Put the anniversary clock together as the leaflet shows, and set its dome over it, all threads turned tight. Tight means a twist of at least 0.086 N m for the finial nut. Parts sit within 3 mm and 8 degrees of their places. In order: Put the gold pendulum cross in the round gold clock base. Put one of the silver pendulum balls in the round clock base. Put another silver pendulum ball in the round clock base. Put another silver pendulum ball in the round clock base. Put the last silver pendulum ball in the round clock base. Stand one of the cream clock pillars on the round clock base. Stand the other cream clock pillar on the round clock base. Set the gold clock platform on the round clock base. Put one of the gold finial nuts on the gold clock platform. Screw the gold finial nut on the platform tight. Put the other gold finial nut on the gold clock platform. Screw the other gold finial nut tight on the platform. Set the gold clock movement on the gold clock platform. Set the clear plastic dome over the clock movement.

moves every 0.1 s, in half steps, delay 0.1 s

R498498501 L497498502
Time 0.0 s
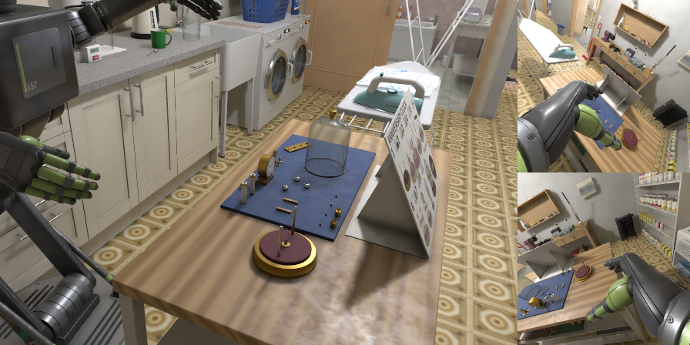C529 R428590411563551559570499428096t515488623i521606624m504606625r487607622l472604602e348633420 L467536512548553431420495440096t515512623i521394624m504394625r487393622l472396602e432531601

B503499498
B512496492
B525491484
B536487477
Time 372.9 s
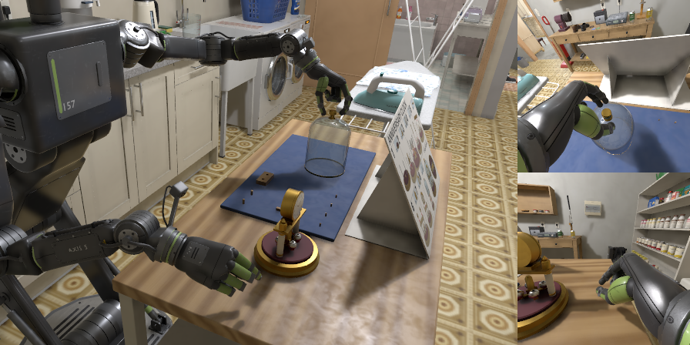C529 R506635399572566522560455434000t515537624i516557626m506544575r490540566l479539559e384638409 L560602535508591459401504488040t515481625i524425625m506425625r490460566l478461560e468577591

hold
hold
L496496498
L495496496
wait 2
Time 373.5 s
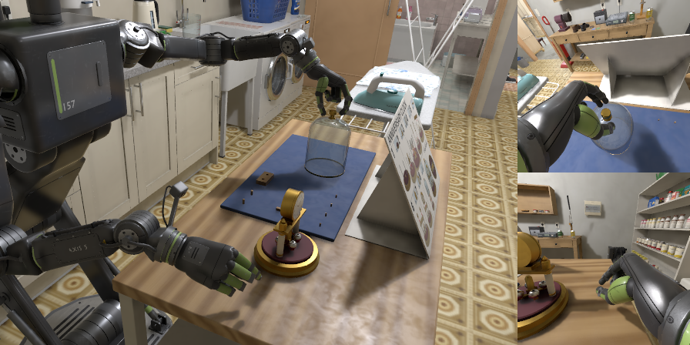C529 R506635399572566522560455434000t515537624i516557626m506544575r490540566l479539559e384638409 L560602534508591459401504488040t515481625i524425625m506425625r490460566l478461560e468577591

L497496499
hold
Lt500495500i500505500m500504500
L497496502
Lt500495500m500504500
Lt500495500i500505500m500504500
Lt500495500m500504500
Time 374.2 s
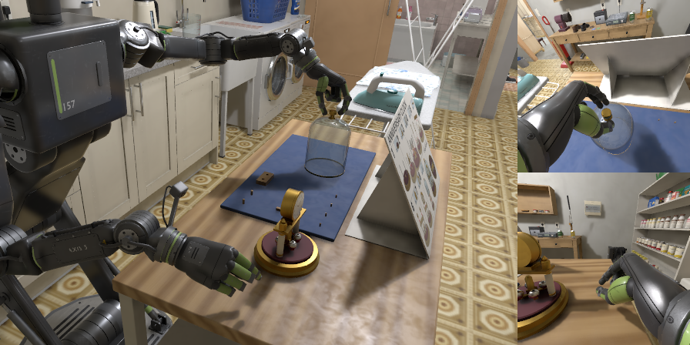C529 R506635399572566522560455434000t515537624i516557626m506544575r490540566l479539559e384638409 L560602535508591459401504488032t515476625i524430625m506429625r490460566l478461560e468577592

Lt500495500i500505500m500504500
Lt499495500i500505500m500504500
Lt499495500i500505500m500504500
Lt499500500i500505500m500504500
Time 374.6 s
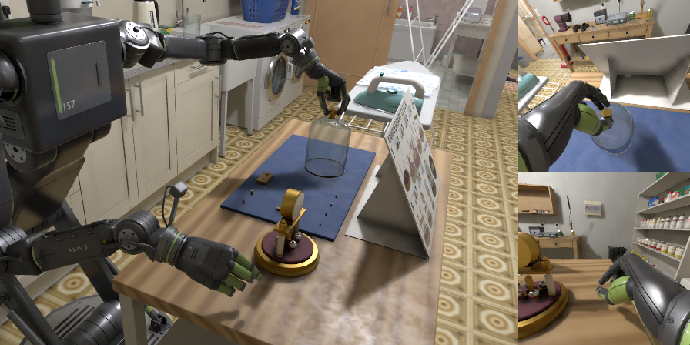C529 R506635399572566522560455434000t515537624i516557626m506544575r490540566l479539559e384638409 L560602535508591459401504488022t515471625i524435625m506434625r490460566l478461560e468577592

Li500505500m500504500
Li499500500m500504500
Lm500505500
Lm500505500
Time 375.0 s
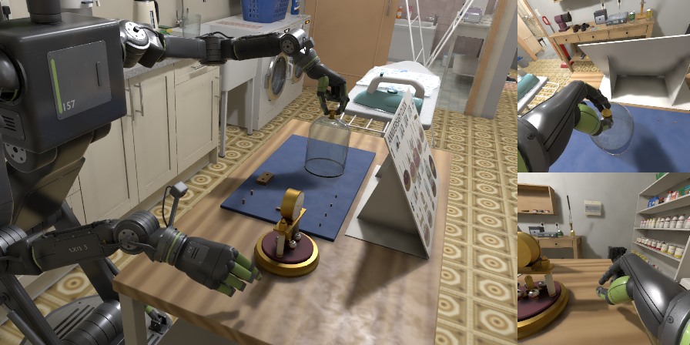C529 R506635398572566522560455434000t515537624i516557626m506544575r490540566l479539559e384638409 L560602535508591459401504488018t515472625i524439626m506439625r490460566l478461560e468577592

Lt501493498i500504499m500501499
Lt501485496i500508498m500504497r500500498l501500498
Lt502478493i499511497m500507496r500500497
L497494499t501483495i499508498m500507497l501500497
L496474498t501485496m500506498r500500497l501500497
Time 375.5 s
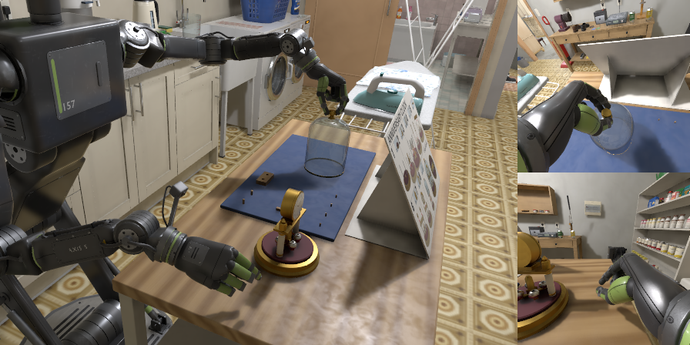C529 R506635399572566522560455434000t515537624i516557626m506544575r490540566l479539559e384638409 L560602535508591459401503488015t515470624i524440625m506439625r490460564l479461558e468577592

L496450493t501486496r500500497
L490428476t502484495i498508497m499507497l500500498
L482414455499502498500t503482494i498509497m499509496r500500497l500500498e528488476
R496498498 L476416435497504499500t503480493i498510496l500500498
